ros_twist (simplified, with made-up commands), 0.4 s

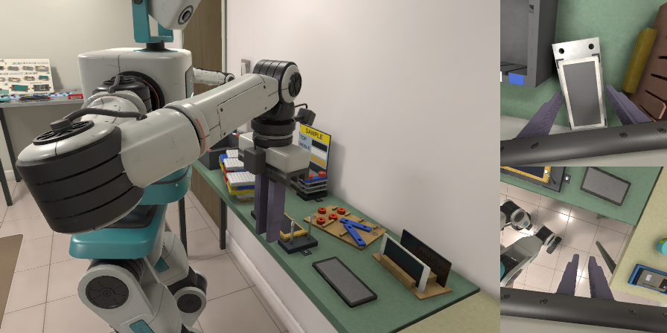R 299 -336 176, 0 0 -100, 50 -87 0, 20. L 253 744 42, 0 0 -100, -66 75 0, 90. Base. Camera 215 -836 500, 9 92 -37, 100 -9 2

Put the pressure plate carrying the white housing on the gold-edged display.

right_twist: {linear: {x: 0.000, y: 0.000, z: 0.000}, angular: {x: 0.00, y: 0.00, z: 0.00}}
right_gripper: {position: 0.020}
left_twist: {linear: {x: -0.001, y: 0.000, z: 0.000}, angular: {x: 0.00, y: 0.00, z: 0.00}}
left_gripper: {position: 0.076}
cmd_vel: {linear: {x: 0.000, y: 0.000}, angular: {z: 0.000}}
